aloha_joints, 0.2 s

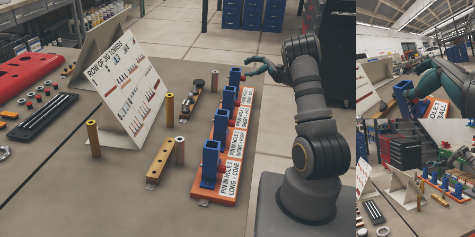R joints 65 42 -29 98 126 76 -71, 272 -517 1029, 95 3 -30, 14 -93 35, 54, tips 12 6 104, 18 72 105, 4 72 105. Torso joints 531. Base. Camera 220 636 1521, 23 -81 -54, -96 -27 0
[1.128, 0.731, -0.509, 1.708, 2.208, 1.334, -1.244, 0.66, 0.012, 0.006, 0.104, 0.018, 0.072, 0.105, 0.004, 0.072, 0.105, 0.531, 0.000, 0.000, 0.000]

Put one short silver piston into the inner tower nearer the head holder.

[1.029, 0.645, -0.593, 1.645, 2.022, 1.151, -1.171, 0.67, 0.012, 0.006, 0.104, 0.018, 0.072, 0.105, 0.004, 0.072, 0.105, 0.531, 0.000, 0.000, 0.000]
